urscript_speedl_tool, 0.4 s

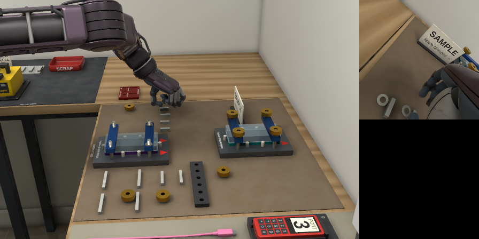R -42 515 1013, -1 100 0, 99 1 -12, 15, tips 15 20 91, 14 59 92, 5 37 62, -8 34 55, -18 32 50. Base. Camera 537, -1 48 88, 100 2 0

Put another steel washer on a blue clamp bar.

speedl(in_tool([-0.002, 0.000, 0.038, -0.01, -0.02, 0.00]), a=5)
rq_move(206)
set_thumb([0.000, 0.000, 0.000])
set_index([0.000, 0.000, 0.000])
set_middle([0.000, 0.000, 0.000])
set_ring([0.000, 0.000, 0.000])
set_little([0.000, 0.000, 0.000])
set_base([0.000, 0.000, 0.000])
